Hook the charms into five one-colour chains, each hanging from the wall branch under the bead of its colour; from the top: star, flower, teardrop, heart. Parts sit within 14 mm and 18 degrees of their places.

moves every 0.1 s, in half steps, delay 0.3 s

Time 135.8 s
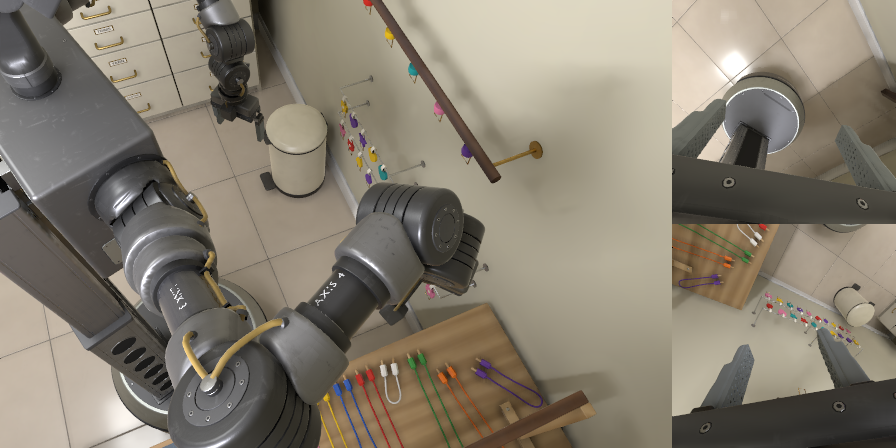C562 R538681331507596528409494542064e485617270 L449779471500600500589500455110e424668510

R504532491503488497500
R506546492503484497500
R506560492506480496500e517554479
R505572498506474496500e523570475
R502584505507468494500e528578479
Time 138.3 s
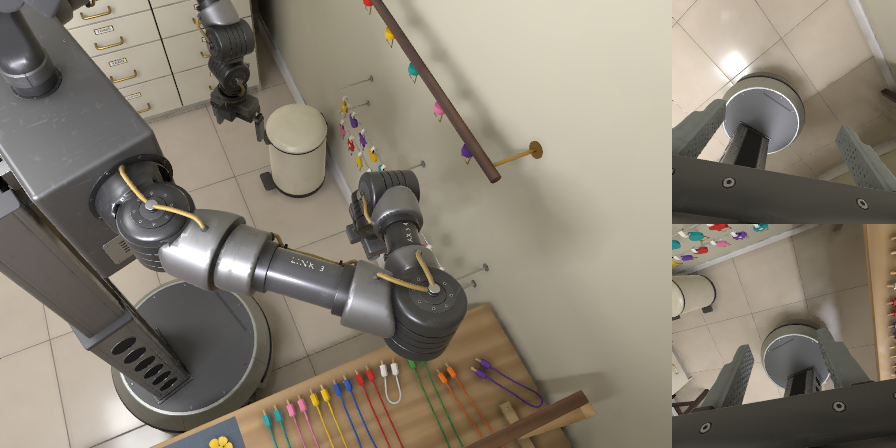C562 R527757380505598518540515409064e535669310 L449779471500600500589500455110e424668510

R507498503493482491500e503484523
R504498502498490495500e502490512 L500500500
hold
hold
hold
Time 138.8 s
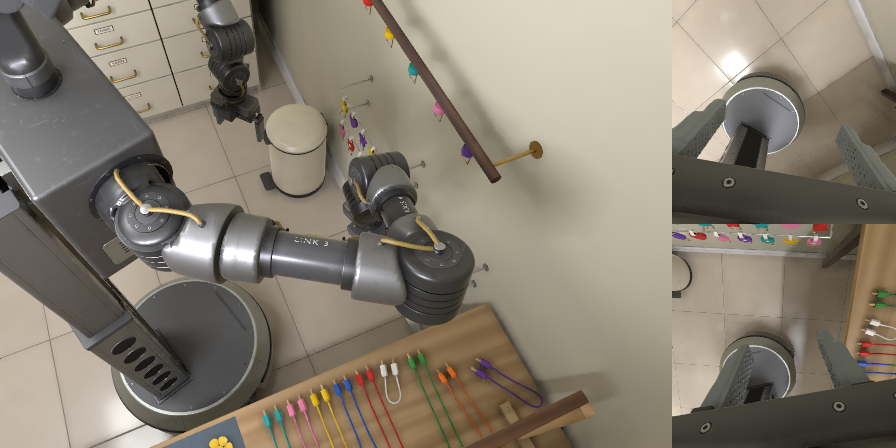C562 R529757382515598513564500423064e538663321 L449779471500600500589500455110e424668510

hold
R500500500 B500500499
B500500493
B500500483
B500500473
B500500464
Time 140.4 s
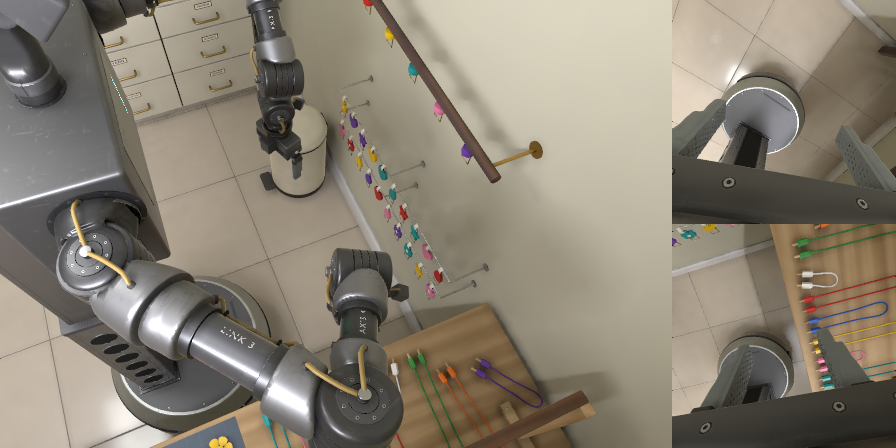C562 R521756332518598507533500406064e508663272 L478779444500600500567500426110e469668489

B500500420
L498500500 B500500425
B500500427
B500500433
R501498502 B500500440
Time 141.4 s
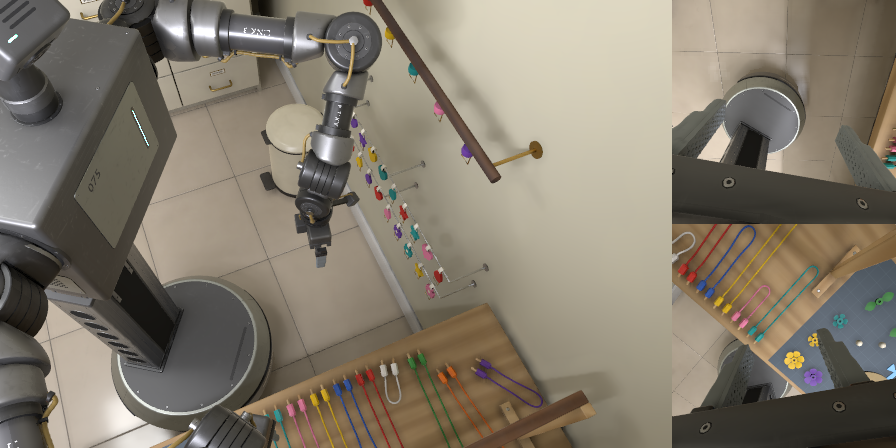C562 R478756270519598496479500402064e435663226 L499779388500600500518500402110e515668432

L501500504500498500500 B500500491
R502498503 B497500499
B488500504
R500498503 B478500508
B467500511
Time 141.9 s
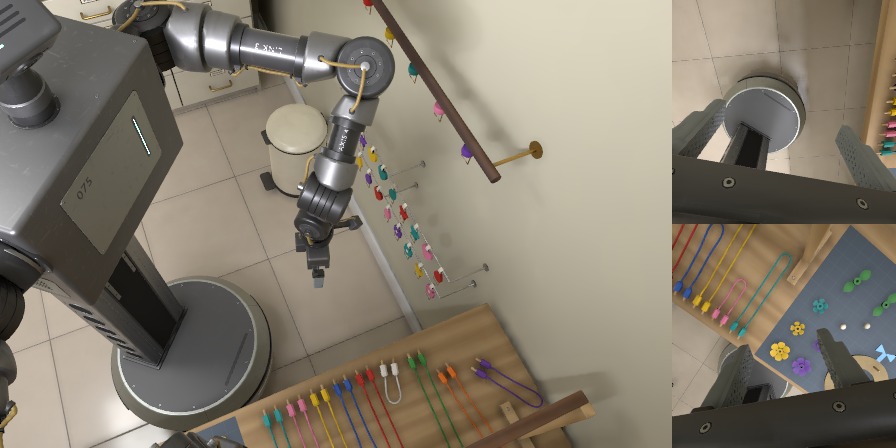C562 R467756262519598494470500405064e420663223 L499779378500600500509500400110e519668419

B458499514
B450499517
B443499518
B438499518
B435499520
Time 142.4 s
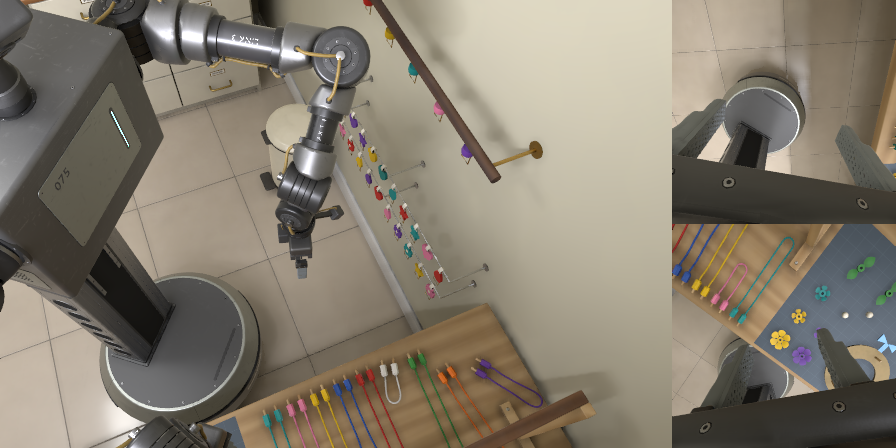C562 R458756268519598495473500404064e412663228 L487779385499600500512500401110e505668427

L498498501 B433499521
B432499521
B435499521
B438499520
R504502500 B443499518
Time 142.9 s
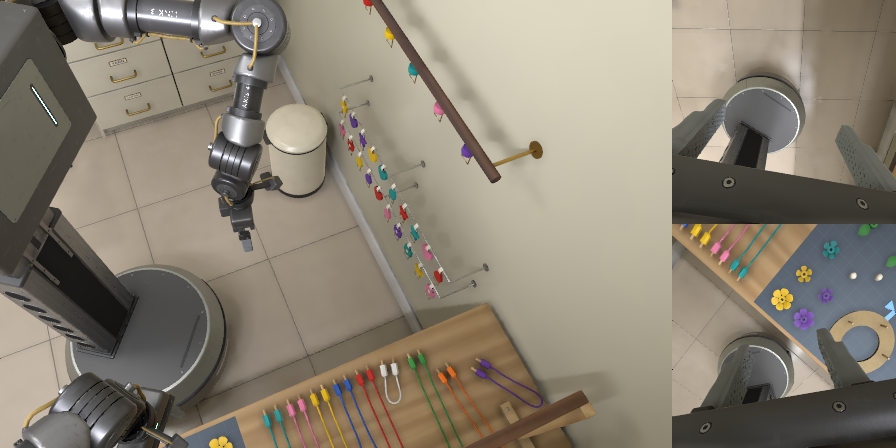C562 R433756283519598496480500402064e391663239 L453779401500600500520500402110e469668445

R504502498 L504502498 B450499516
B457499513
B466499510
B476500506
L504502498 B487500503
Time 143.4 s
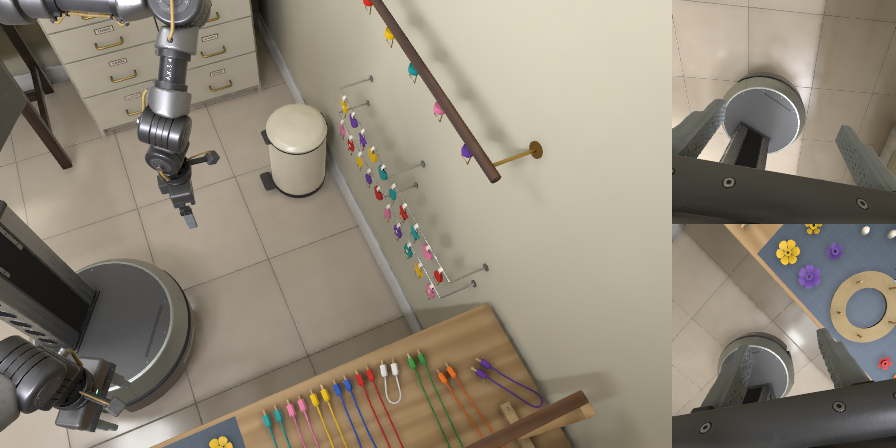C562 R409756295520598498487500401064e370663248 L420779415500600500527500404110e433668459

B497500503
B503500509
B508500519
R503500503 B512500531
L500500504 B516500541
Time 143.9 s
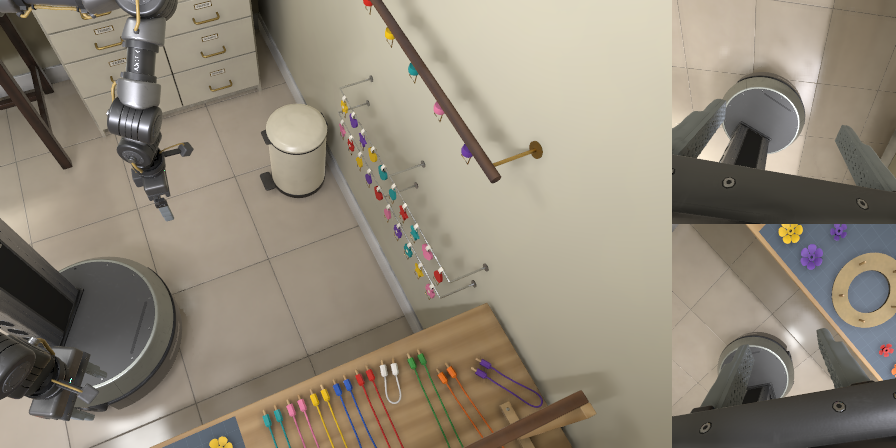C562 R399756299520598498489500401064e362663251 L408779419500600500529500404110e420668463

R502500506 L500500506 B519501549
B522501557
B525501564
R502500501 B527501570
L498500502 B529502576
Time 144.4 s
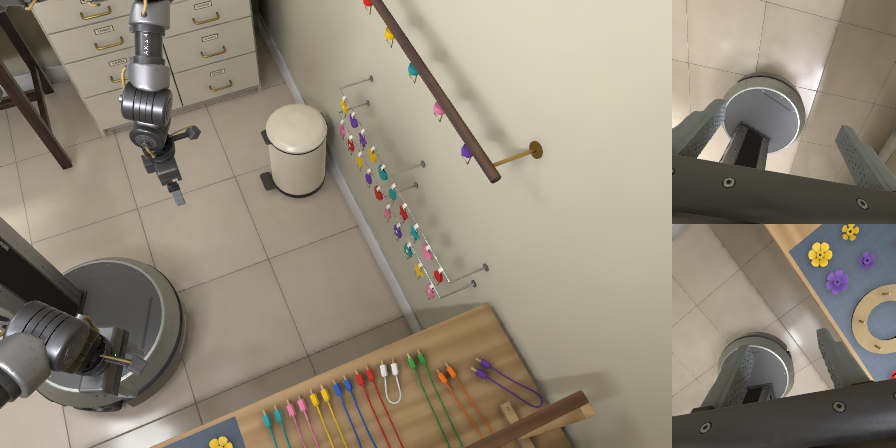C562 R418756311520598501502500400064e387663259 L412779431500600500540500409110e418668477

B531502580
B532502580
R500498504 B531502580
B531502581
B530502579
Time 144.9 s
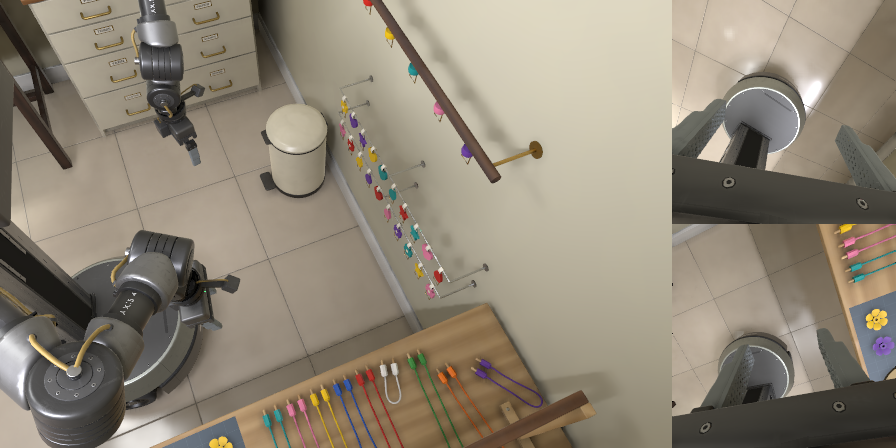C562 R452756345519598506528500404064e435663287 L414779460500600500563500422110e408668505

B529502573
B526502568
B524502562
B521502553
L499498497 B519501545
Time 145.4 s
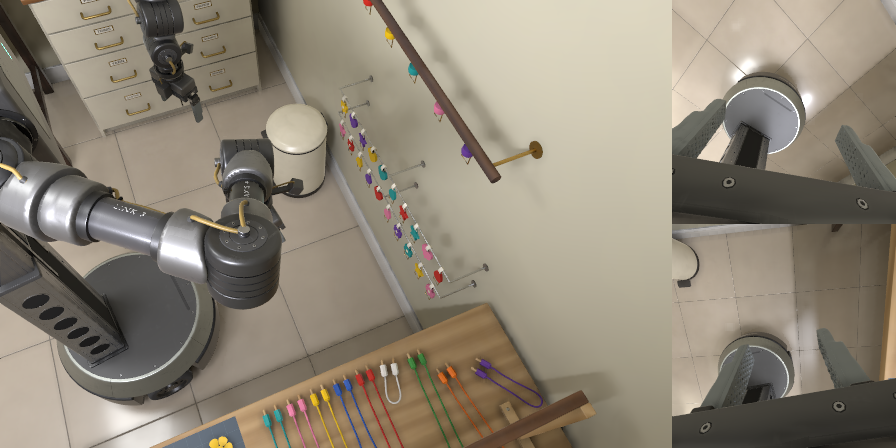C562 R477756392516598511554500416064e478663331 L408779490500600500583500444110e389668532

R498500495 B514501534
B510501525
L500498496 B506501515
R498498495 L500498496
hold
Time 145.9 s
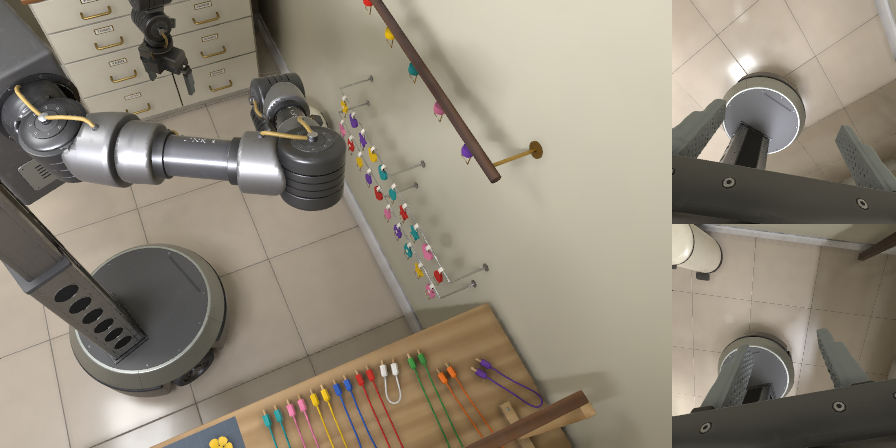C562 R486756426514598514569500428064e498663365 L399779509500600500592500461110e372668546

hold
hold
hold
B500500500
R500502500 L500502500
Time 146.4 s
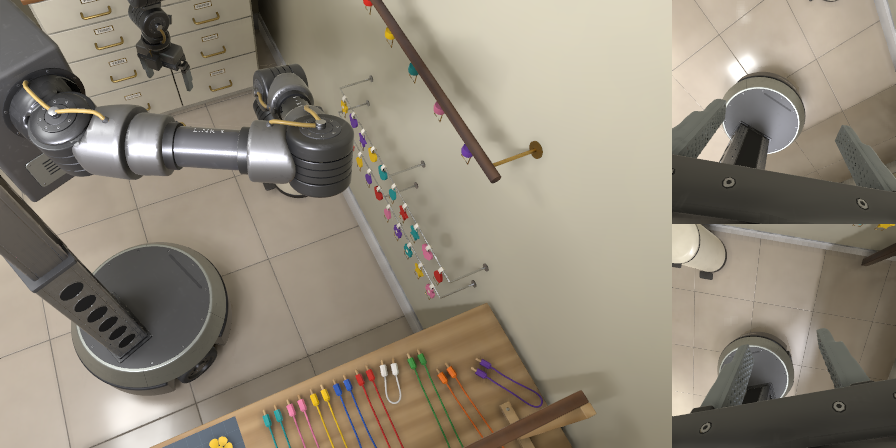C562 R486756429514598514571500430064e500663370 L398779511500600500593500463110e370668548

R498506499e500508500 L500506500e500508500
R499514497e500514500 L498514499
R500520500e500520500 L500520500e500520500
R502526501e500526500 L500526500e500526500
R499534502e500536500 L500534500e500534500
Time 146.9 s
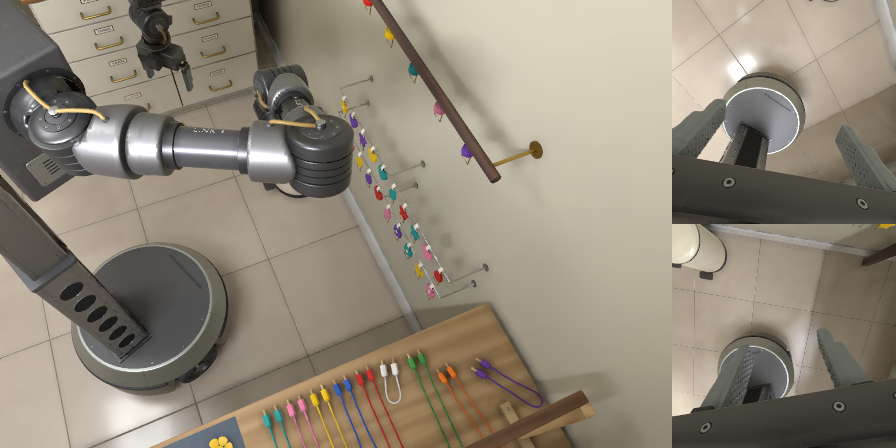C562 R486757430514598514571500430064e500663370 L398780511500600500593500463110e370669548

R500540500e500540500 L500540500e500540500
R500546500e500544500 L500546500e500544500
R500546500e499542502 L500546500e500544500
R498546499e500544500 L500546500e500544500
R500538500e500538500 L500538500e500540500
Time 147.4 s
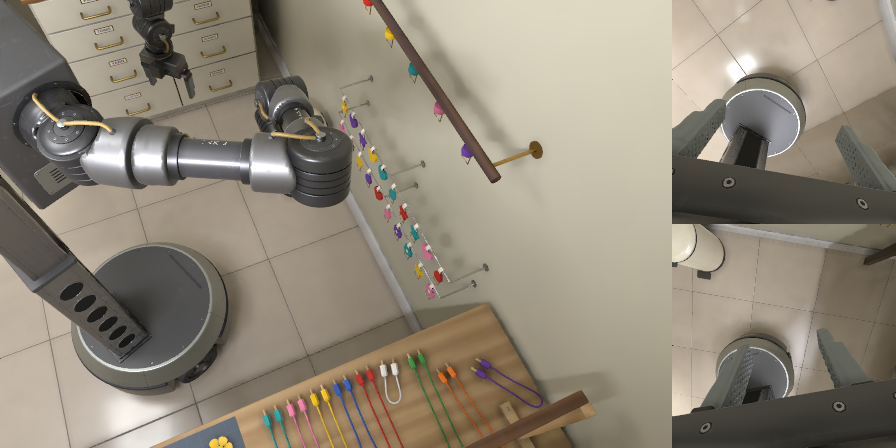C562 R486765430514598514571500430064e500671370 L398787511500600500593500463110e370677548

R500538500e500538500 L500538500e500538500
R498536499e500538500 L500536500e500536500
R498538499e500540500 L500540500e500538500
R499536502e500538500 L500536500e500538500
R500540500e500540500 L498540499e500540500
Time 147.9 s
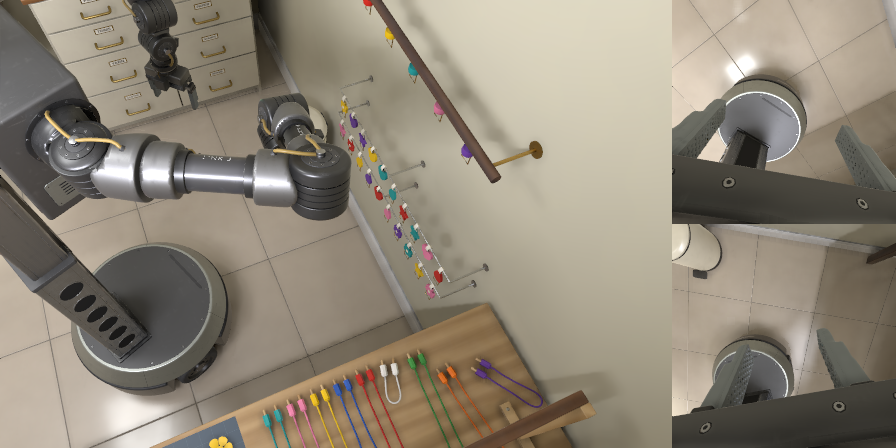C562 R486776430514598514571500430064e500682370 L398799511500600500593500463110e370688548

R500538500e500540500 L500538500e500538500
R500538500e500540500 L500540500e500540500
R500538500e500538500 L500538500e499538502
R500542500e500542500 L499542502e499542502
R500546500e500546500 L499544502e500544500
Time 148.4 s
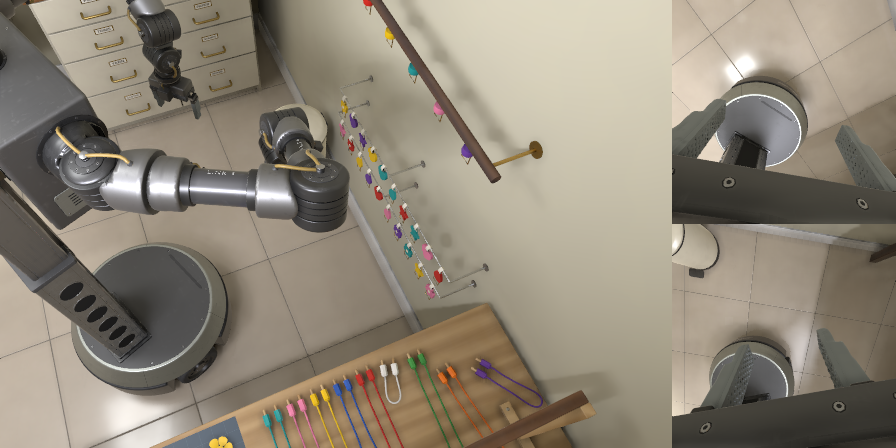C562 R486787429514598514571500430064e500693370 L398809511500600500593500463110e370698548

R500548500e500548500 L500548500e500548500
R500544500e500546500 L500544500e500546500
R500544500e500544500 L500544500e500546500
R498548499e500548500 L498548499e500548500
R500548500e500548500 L498550499e500548500
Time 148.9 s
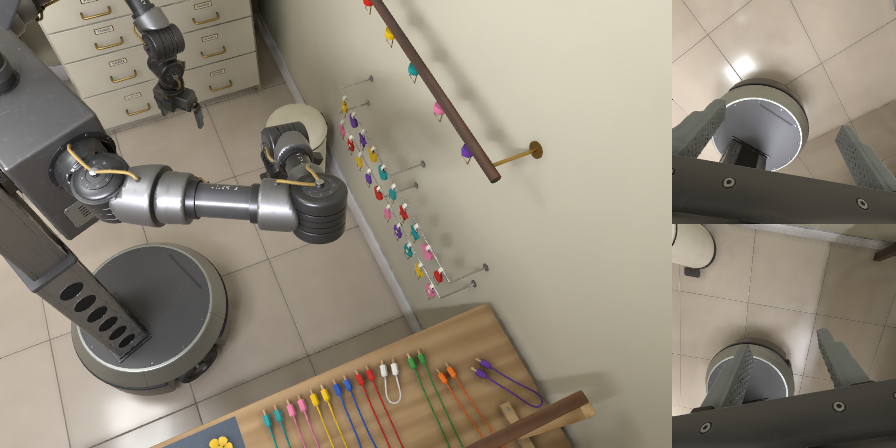C562 R486798429514598514571500430064e500704370 L398821511500600500593500463110e370710548

R499540502e500542500 L500540500e500540500
R500538500e500538500 L500538500e500538500
R498538499e500538500 L500538500e500540500
R500540500e500542500 L500540500e500542500
R500544500e500544500 L500542500e500544500
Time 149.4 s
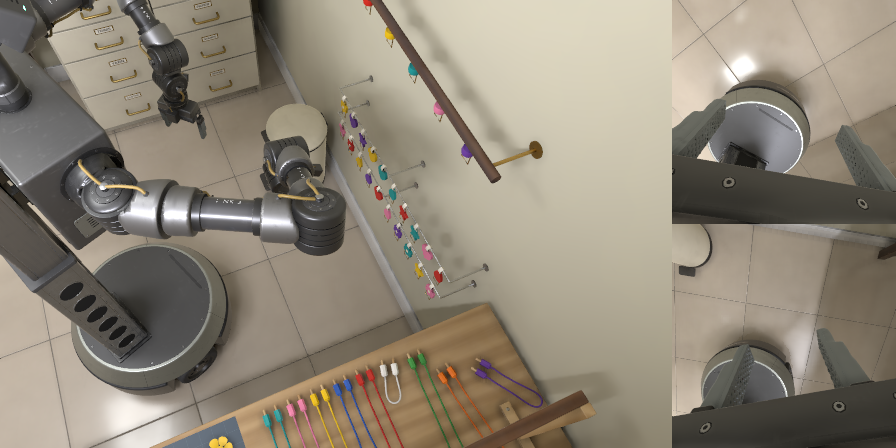C562 R486810430514598514571500430064e500716370 L398833511500600500593500463110e370722548

R500546500e500546500 L500546500e500544500
R500542500e500544500 L500544500e500544500
R500542500e500542500 L500542500e500542500
R498542499e500542500 L500542500e500542500
R500540500e500542500 L500542500e500540500
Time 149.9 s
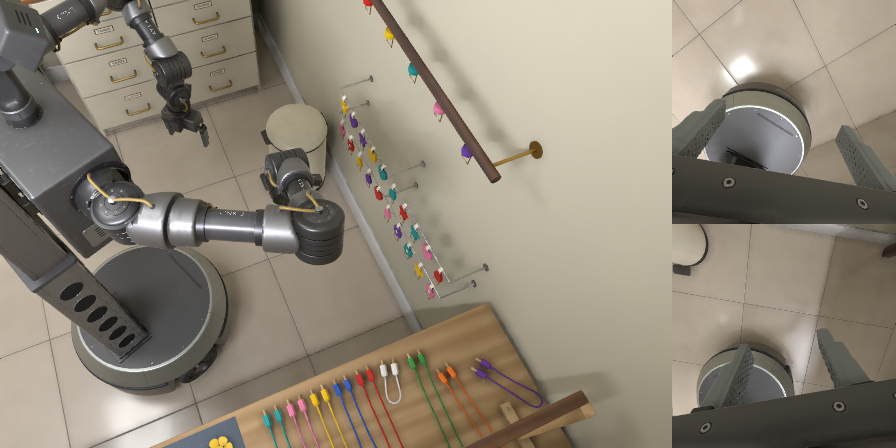C562 R486821429514598514571500430064e500727370 L398844511500600500593500463110e370733548

R500536500e500538500 L500538500e500538500
R500542500e500540500 L498540499e500542500
R498542499e500542500 L498542499e500542500
R500540500e500540500 L500540500e500540500
R500540500e500540500 L500540500e500540500
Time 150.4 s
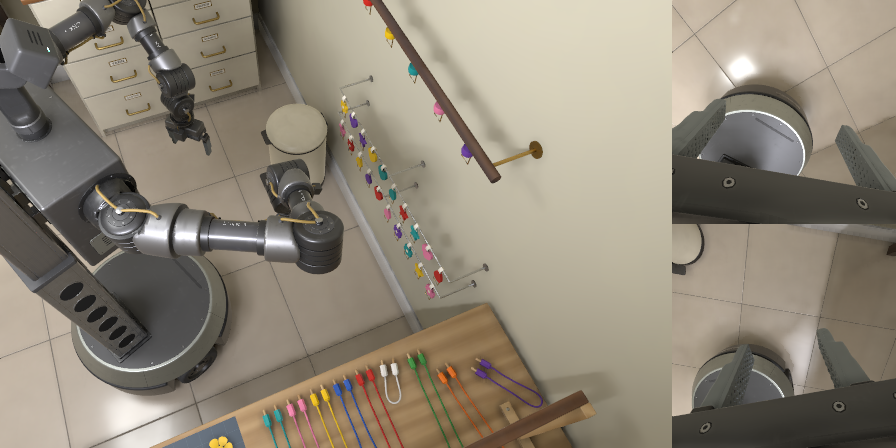C562 R486832430514598514571500430064e500738370 L398855511500600500593500463110e370744548

R500540500e500540500 L500538500e500540500
R500542500e500544500 L500542500e500542500
R500544500e500544500 L500544500e500544500
R500540500e500542500 L500540500e500542500
R499536502e500538500 L500536500e499538502
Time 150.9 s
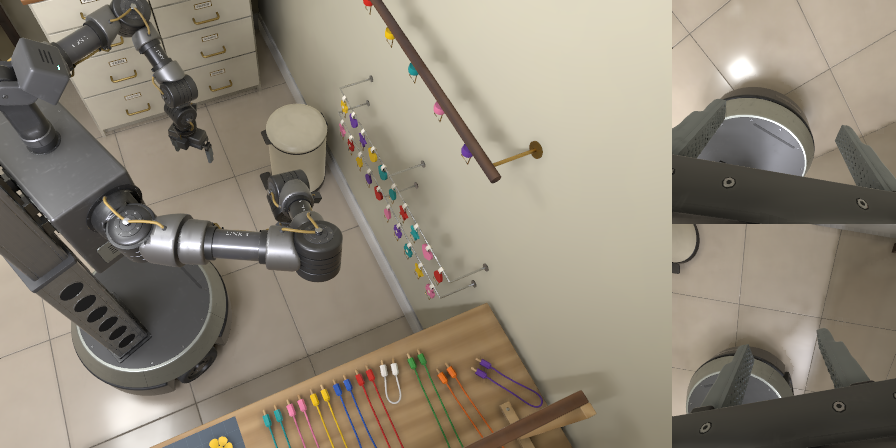C562 R486843429514598514571500430064e500749370 L398865511500600500593500463110e370755548

R497532501e500538500 L500532500e499534502
R500526500e500530500 L500528500e499528502
R501520498e500522500 L500520500e500520500
R500514500 L498514499
Re500508500 Le500508500
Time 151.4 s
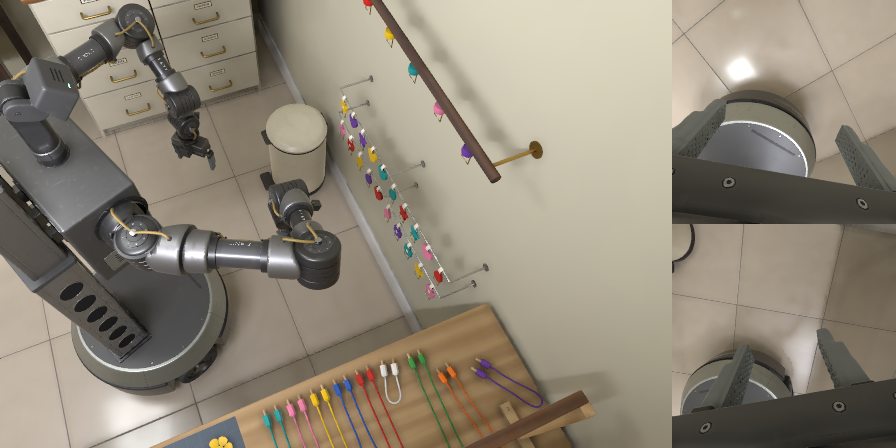C562 R486853430514598514571500430064e500759370 L398876511500600500593500463110e370765548

hold
hold
hold
hold
E495494
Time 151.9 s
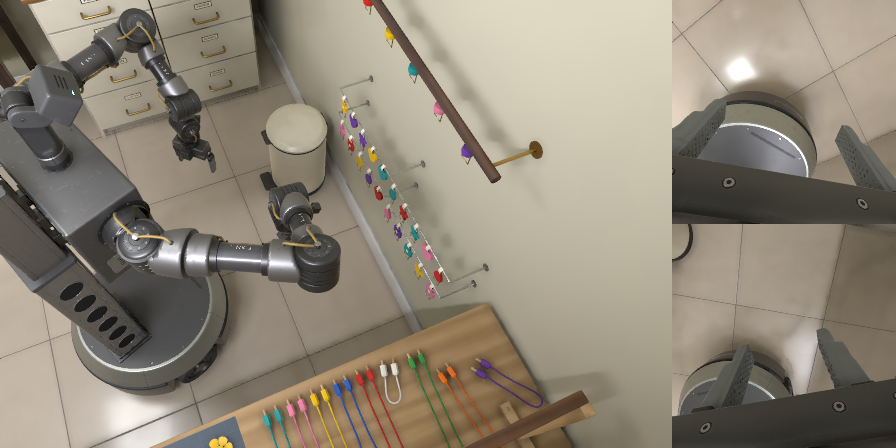C562 R486856430514598514571500430064e500763370 L398879511500600500593500463110e370768548

E478474
E454446
E437425
E437425
E455446
hold
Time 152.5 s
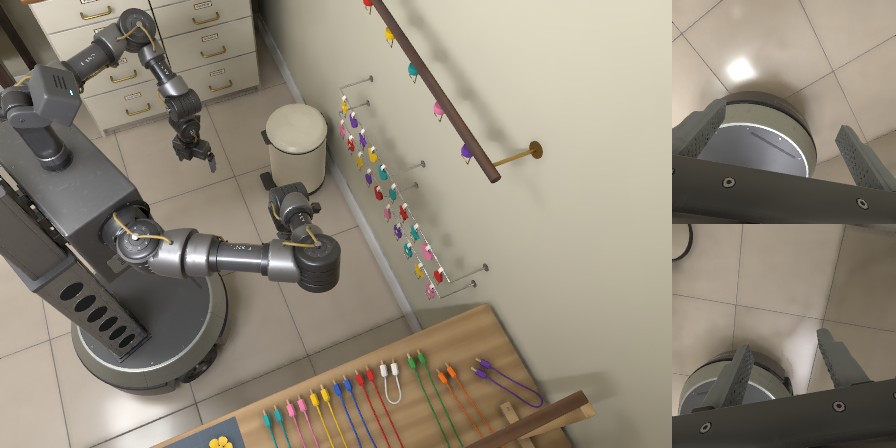C562 R486856430514598514571500430064e500763370 L398879511500600500593500463110e370768548

hold
hold
hold
hold
hold
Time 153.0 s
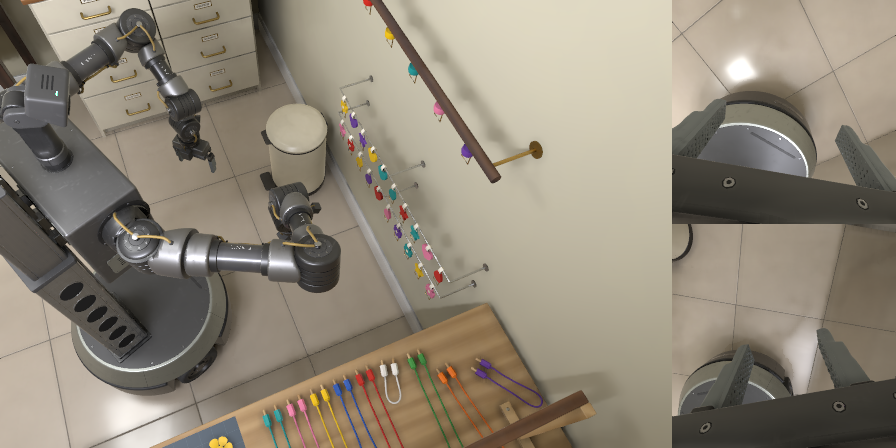C562 R486856430514598514571500430064e500763370 L398879511500600500593500463110e370768548

R523496488503504492500
R549492476507508485500
R575488465512512478500 L500500500
R593484458515514472493
R600484453518516469500
R602482453518516467500
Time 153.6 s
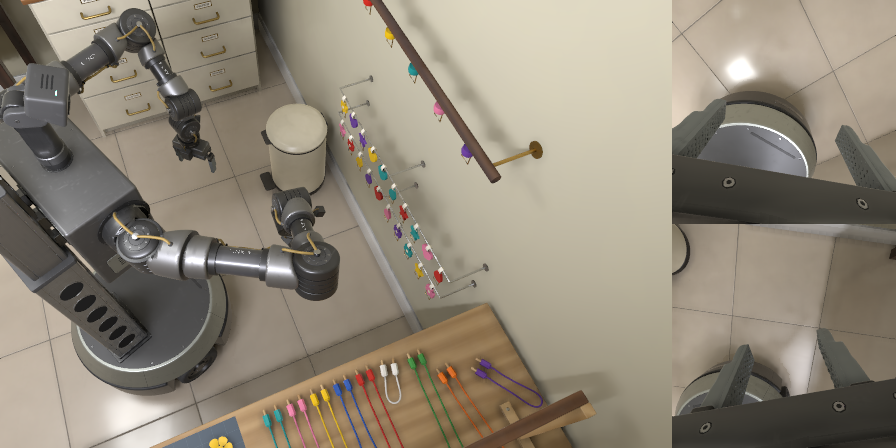C562 R493855427521596517568498427064e499763365 L398879511500600500593500463110e370768548

R602480453520516467500
R600480453520514469500
R600480453520514469500
R600478455522514469500
R602478453524514470500
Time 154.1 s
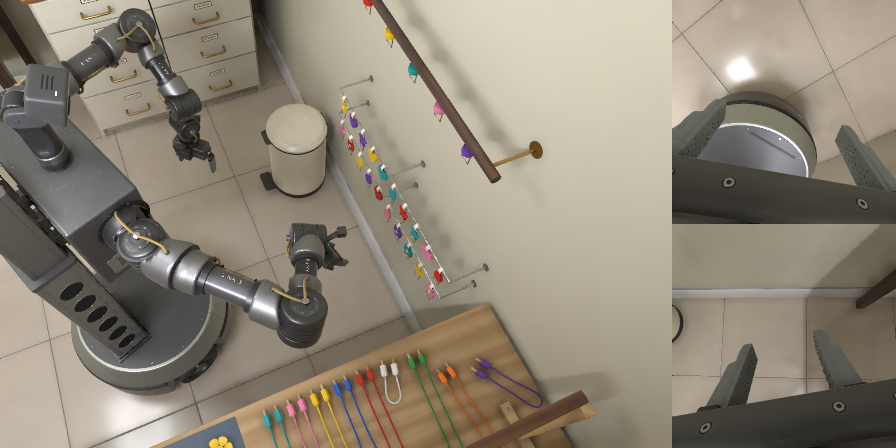C562 R519851414549583526556493417057e492767341 L398879511500600500593500463110e370768548

R600478453524512470500
R591478455521510471500
R582480460519508473500
R564482471516506478500
R547486478513504484500
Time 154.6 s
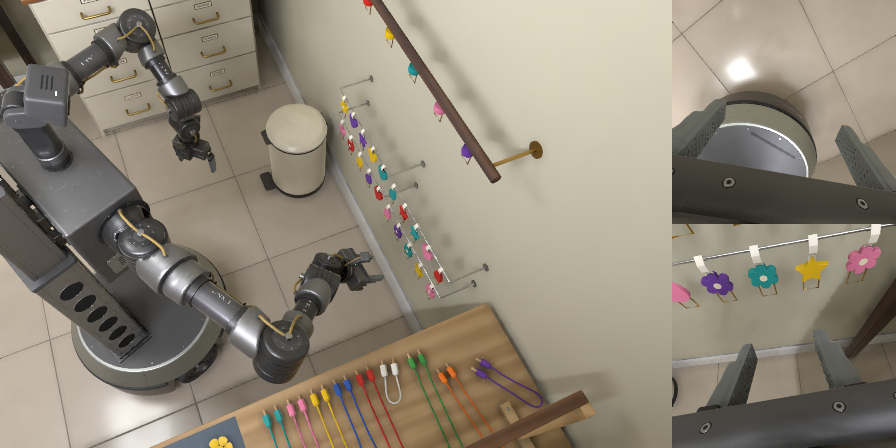C562 R545845402572562532544496410057e482771324 L398879511500600500593500463110e370768548

R524492490508502491500
hold
hold
hold
hold
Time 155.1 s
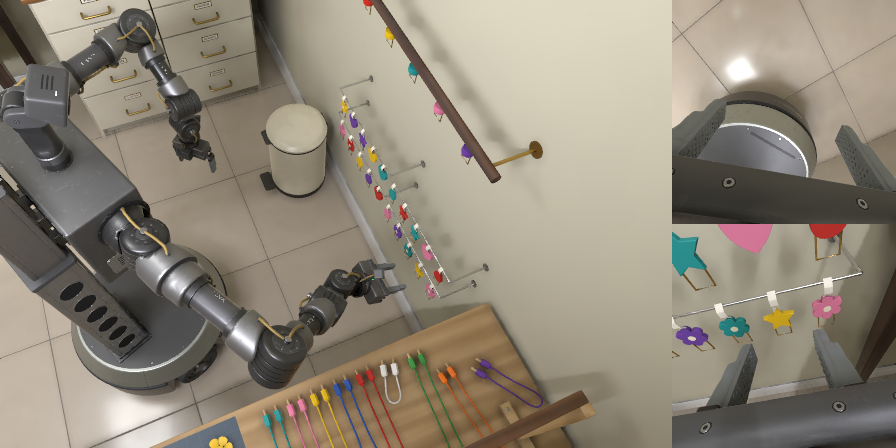C562 R558842395581547535540500408057e480772321 L398879511500600500593500463110e370768548

hold
hold
R500500502
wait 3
R511508506
R526516515
R541522523
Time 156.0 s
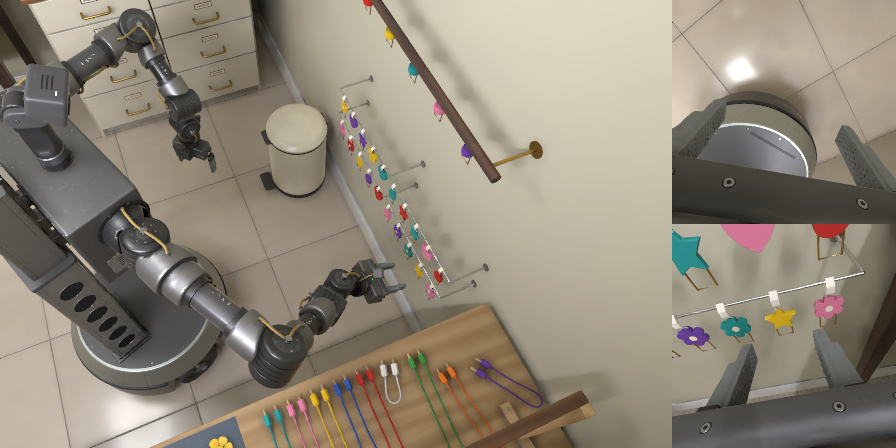C562 R558842396581547535540500408057e480772322 L398879511500600500593500463110e370768548

R546524525
R539522521
R528516515
R515508509
hold
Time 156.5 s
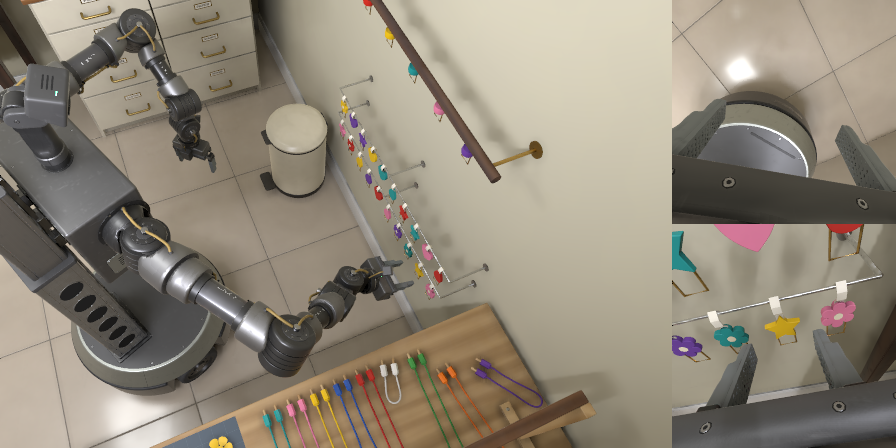C562 R565846400581547535540500408057e485775329 L398879511500600500593500463110e370768548

hold
hold
hold
R519508507
R536514515
R538516517
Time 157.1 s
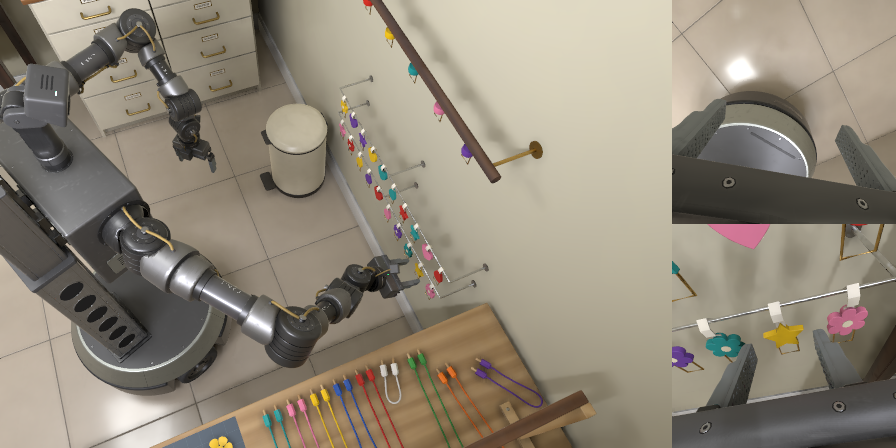C562 R569849402581547535540500408057e488776333 L398879511500600500593500463110e370768548

R526510513
R513502506
R504498501500502498500
hold
R500500502500500500485
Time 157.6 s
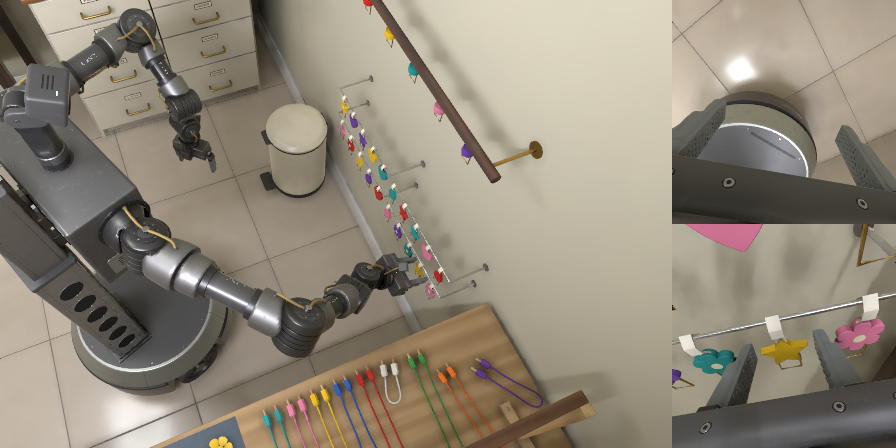C562 R576852405581547535540500408057e491778339 L398879511500600500593500463110e370768548

hold
hold
hold
hold
hold
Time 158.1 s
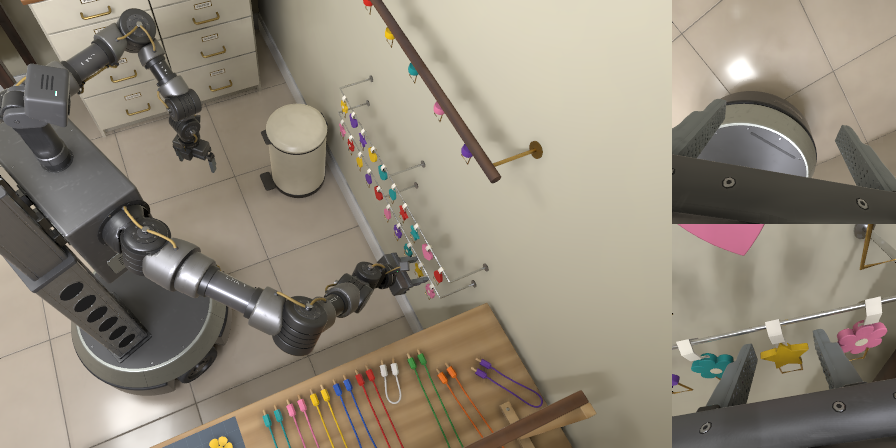C562 R576852405581547535539500408053e491779340 L398879511500600500593500463110e370768548

hold
hold
hold
R500498498
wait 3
R498490500
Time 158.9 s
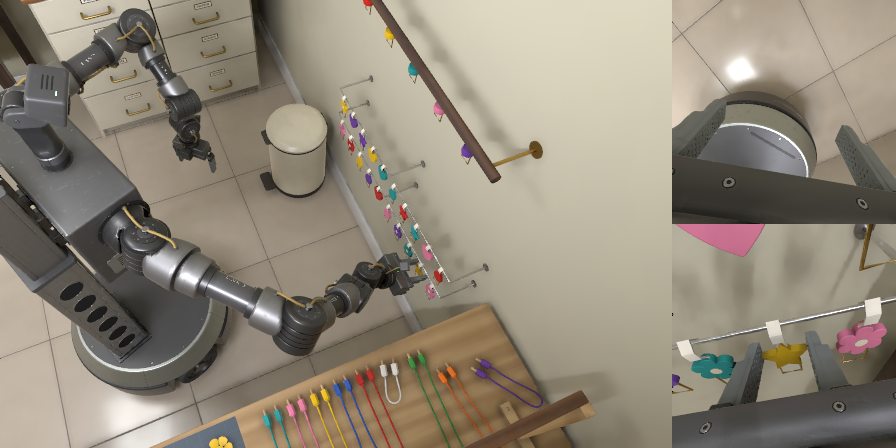C562 R576852405581547535539500408043e491779340 L398879511500600500593500463110e370768548

R498482500
R494482497
R485490493
R469492490
R459484493
R460462509
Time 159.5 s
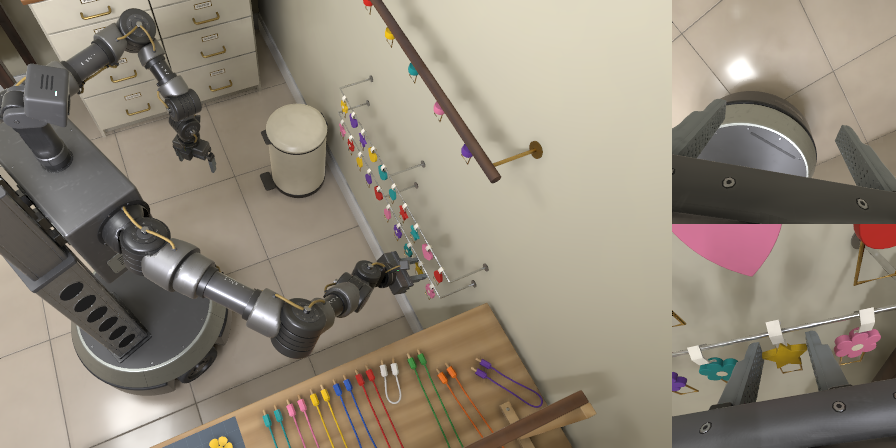C562 R575849405581547535539500408043e490777338 L398879511500600500593500463110e370768548

R468440533
R473424550
R470416554
R468410555e507472507
R470410556
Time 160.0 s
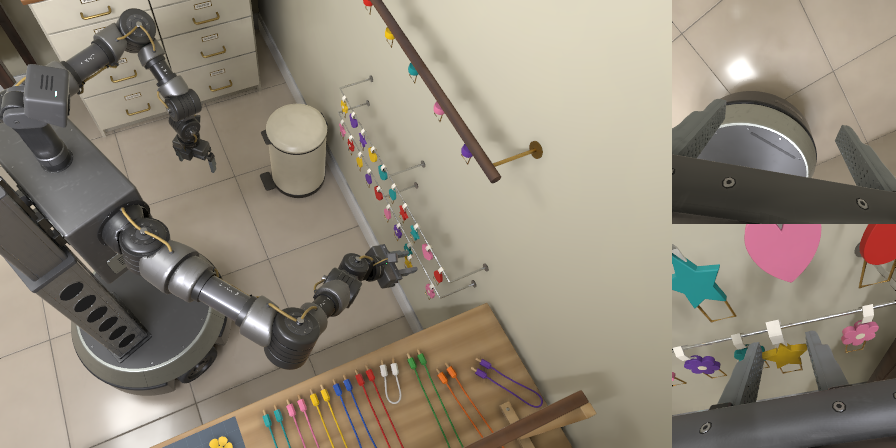C562 R566839408581547535539500408043e487774332 L398879511500600500593500463110e370768548

R471408560
R471410560
R471410560
R471410558
R471412558
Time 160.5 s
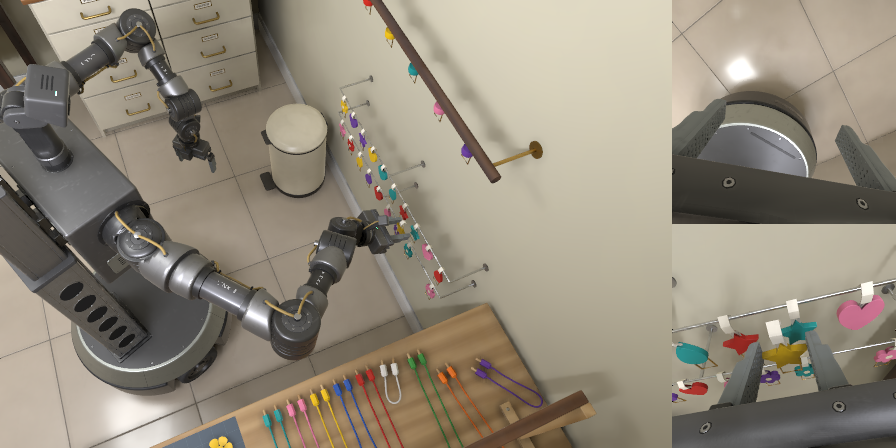C562 R558816423581547535539500408043e489768334 L398879511500600500593500463110e370768548

R473412558e524448571
R473410560e519436577
R473410558
R473412558e506430578
R475410561e495412574
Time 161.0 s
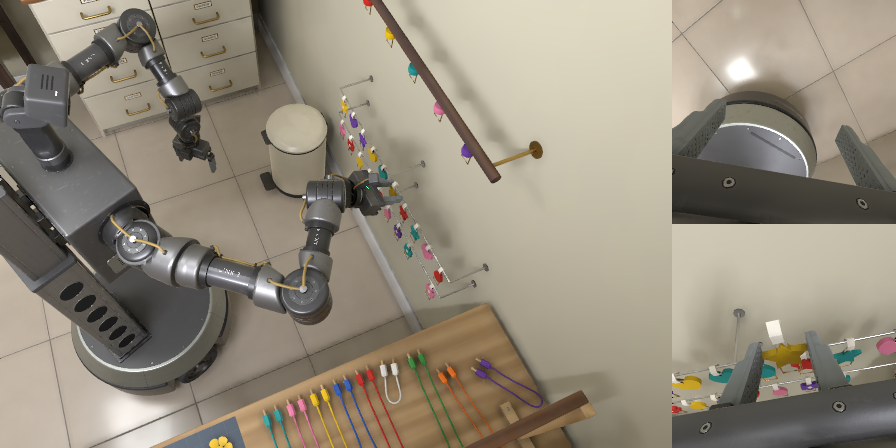C562 R551792438581547535540500408043e495758349 L398879511500600500593500463110e370768548

R477410561e481396570
R477410561e470392566
R477408561e460392564
R477408561e450394562
R477408561e449408560
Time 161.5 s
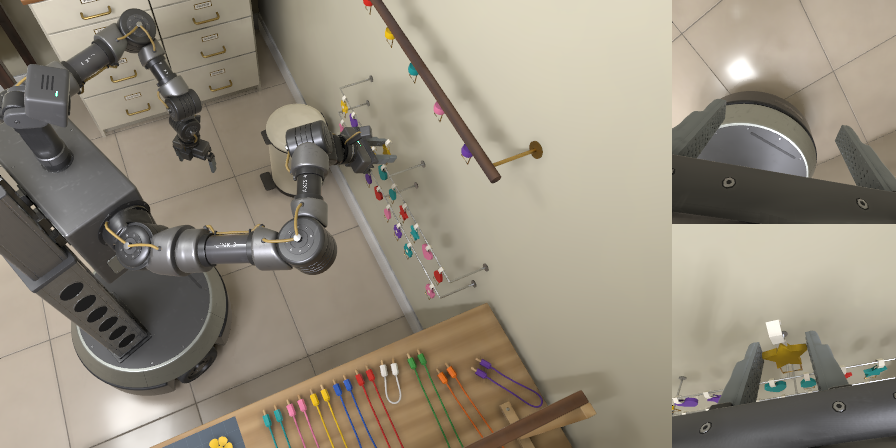C562 R544769454581547535539500408043e495737368 L398879511500600500593500463110e370768548

R477408561e455428561
R479410561e459444562
R481414560e448444562
R482422556e449450556
R483428548e456464551
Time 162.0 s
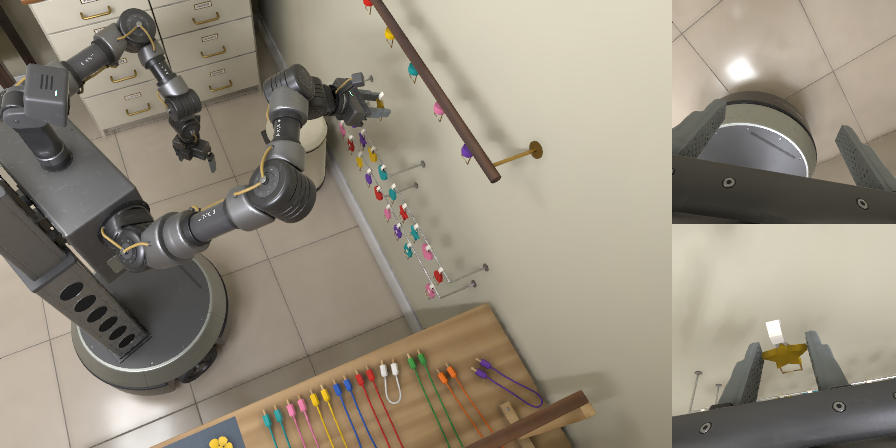C562 R539745470581547535539500408043e483712384 L398879511500600500593500463110e370768548

R488446534e471478539
R493464525
R498482512
R499494504
hold
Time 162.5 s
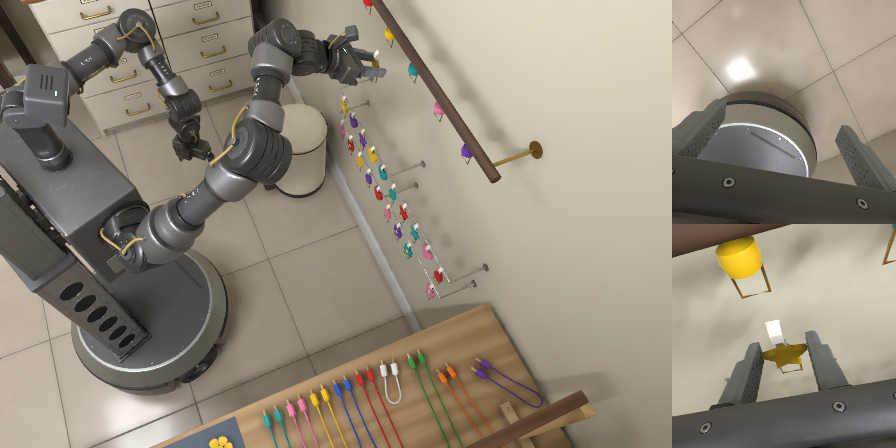C562 R535727482581547535539500408043e472701398 L398879511500600500593500463110e370768548

hold
R503494507
R506486513
R517488517
R526494515
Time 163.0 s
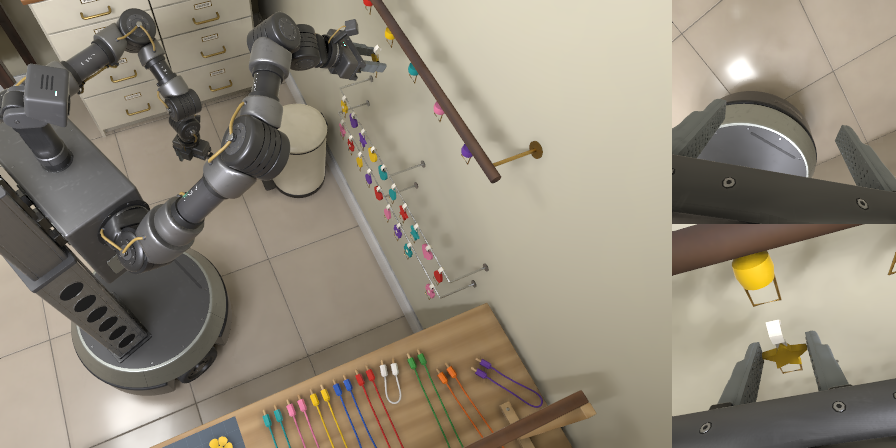C562 R535725483581547535539500408043e470700400 L398879511500600500593500463110e370768548

R530500512
R525502509
R513508506
R504514503
R500514500
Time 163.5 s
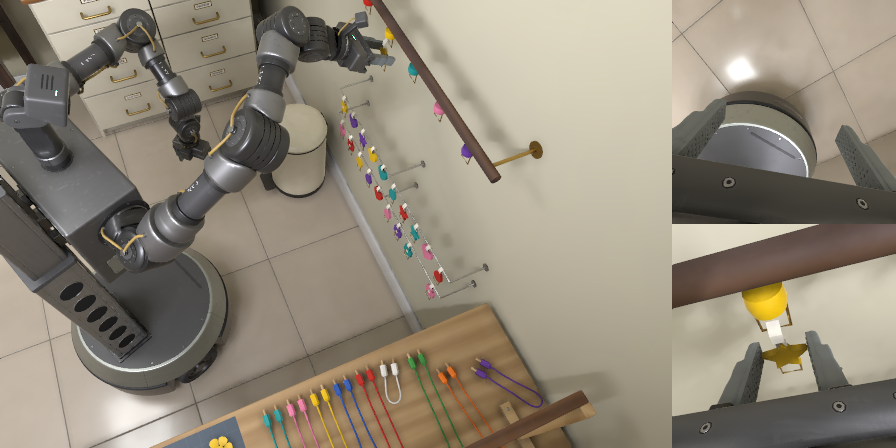C562 R540724487581547535539500408043e470701405 L398879511500600500593500463110e370768548

R498510500500500500510
R498506500
hold
hold
hold
